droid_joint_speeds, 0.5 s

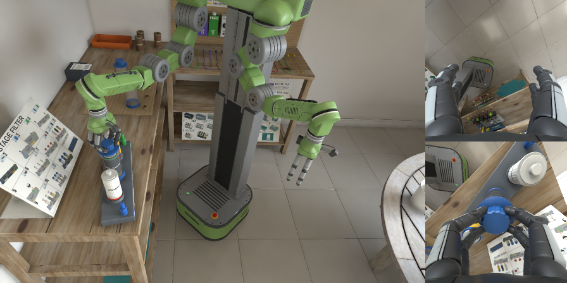R joints -12 32 47 29 52 -137 56, 633 -74 222, 0 0 -100, 99 15 0, 26, tips 19 -21 145, 18 20 145, -18 22 145, -18 -22 146. L joints 73 -43 96 65 105 165 -137, 181 511 221, 0 0 -100, 98 20 0, 126, tips 18 74 147, 18 -74 147, -18 -74 147, -18 74 147. Torso joints 830. Base. Camera 947 686 965, -57 -46 -68, -68 73 8

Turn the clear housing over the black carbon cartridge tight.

[-0.01, -0.04, 0.23, -0.32, -0.16, 0.24, 1.86, 0.91, 0.000, 0.000, 0.000, 0.000, 0.000, 0.000, 0.000, 0.000, 0.000, 0.000, 0.000, 0.000, 0.00, 0.01, -0.04, 0.02, 0.01, -0.01, 0.01, 0.00, 0.000, 0.000, 0.000, 0.000, 0.000, 0.000, 0.000, 0.000, 0.000, 0.000, 0.000, 0.000, 0.005, 0.000, 0.000, 0.000]
